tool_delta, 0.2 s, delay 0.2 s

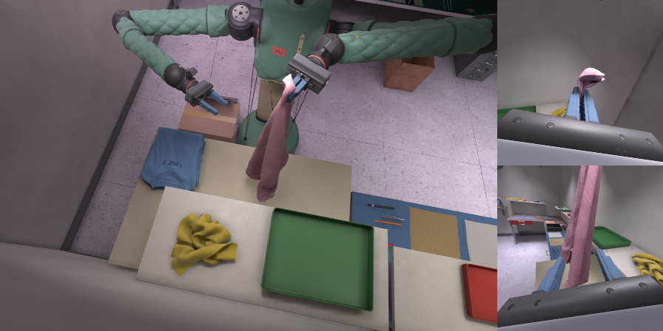R -78 845 577, 81 15 -56, -49 -35 -80, 59. L 126 579 436, -61 0 -79, -79 0 61, 5. Camera 1434, 3 93 38, 100 -4 0

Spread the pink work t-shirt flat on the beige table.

R454475523496519522500 L500500500521500500495
